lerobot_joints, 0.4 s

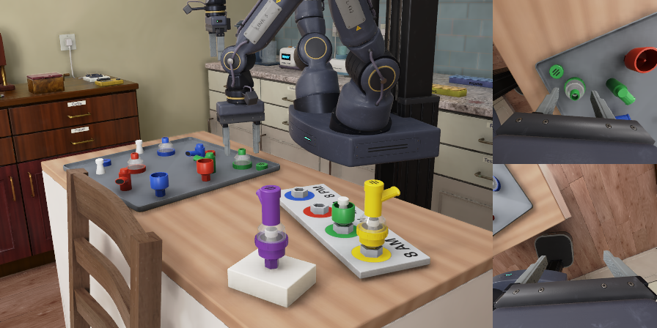R joints 11 -1 9 109 -21 73 4, 351 -295 236, 0 0 -100, 0 -100 0, 110. L joints -2 31 5 117 -36 41 126, 396 172 50, 0 0 -100, 100 -2 0, 62. Torso joints 534. Base. Camera 707 1430 421, -24 -92 -30, -97 26 -3
{"right_j1.pos": 11.3, "right_j2.pos": -1.2, "right_j3.pos": 9.1, "right_j4.pos": 108.9, "right_j5.pos": -20.8, "right_j6.pos": 72.6, "right_j7.pos": 4.2, "right_grip.pos": 100, "left_j1.pos": -2.5, "left_j2.pos": 30.8, "left_j3.pos": 5.5, "left_j4.pos": 117.3, "left_j5.pos": -36.2, "left_j6.pos": 40.8, "left_j7.pos": 125.6, "left_grip.pos": 56, "t1.pos": 533.9, "forward.pos": 0.0, "left.pos": 0.0, "turn_left.pos": 0.0}

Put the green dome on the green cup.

{"right_j1.pos": 11.3, "right_j2.pos": -1.3, "right_j3.pos": 9.1, "right_j4.pos": 109.0, "right_j5.pos": -20.8, "right_j6.pos": 72.6, "right_j7.pos": 4.2, "right_grip.pos": 100, "left_j1.pos": -3.1, "left_j2.pos": 35.3, "left_j3.pos": 2.6, "left_j4.pos": 118.0, "left_j5.pos": -39.4, "left_j6.pos": 35.3, "left_j7.pos": 128.2, "left_grip.pos": 56, "t1.pos": 534.0, "forward.pos": -0.2, "left.pos": 0.1, "turn_left.pos": 0.0}
